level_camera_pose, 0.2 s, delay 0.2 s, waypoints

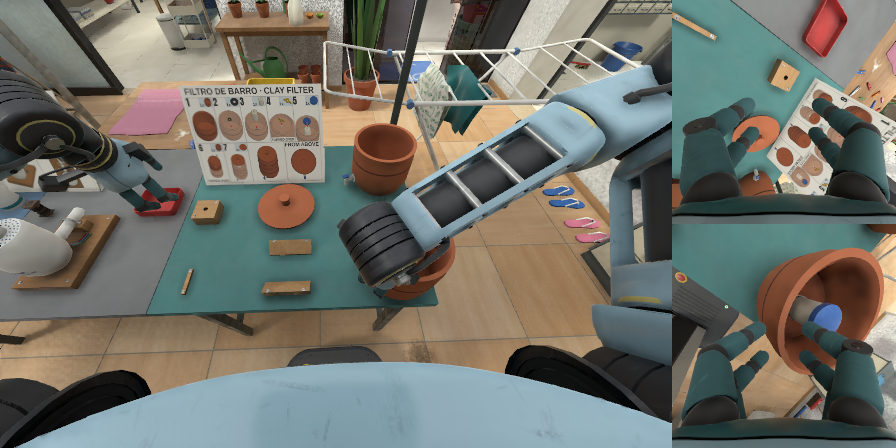R 103 408 173, 26 92 28, 62 -39 68, 36, tips 19 -26 131, 19 26 131, -19 26 131, -19 -26 131. L -370 339 321, -14 90 40, -50 -42 76, 58, tips 19 37 131, 19 -38 131, -19 -37 131, -19 37 131. Base. Camera 590, 0 83 55, 100 0 0
R526602293526592528562461568036t500500500i500500500m500500500r500500500 L407585330486590540450458576058t500500500i500500500m500500500r500500500 B500500500

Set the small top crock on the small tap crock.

R526617293526592528562462568036t500501500m500499500 Li500499500m500499500r500501500 B501500500
